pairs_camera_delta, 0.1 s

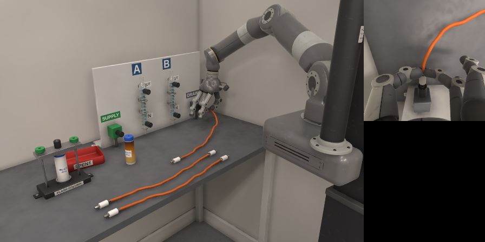R 139 -52 1568, -5 94 33, -74 19 -64, 1, tips 0 -16 158, 30 94 176, 0 7 161, -30 94 176. Base. Camera 581, -2 -94 -35

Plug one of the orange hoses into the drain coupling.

position x=-3 y=-2 z=+1 rotation rx=+0.2 ry=-0.2 rz=+0.0 grip=-1 thumb thumb_x=+0 thumb_y=+21 thumb_z=-13 index index_x=+0 index_y=+0 index_z=+0 middle middle_x=+0 middle_y=-32 middle_z=-26 ring ring_x=+0 ring_y=+0 ring_z=+0 | base forward=+0 left=+0 turn_left=+0.0
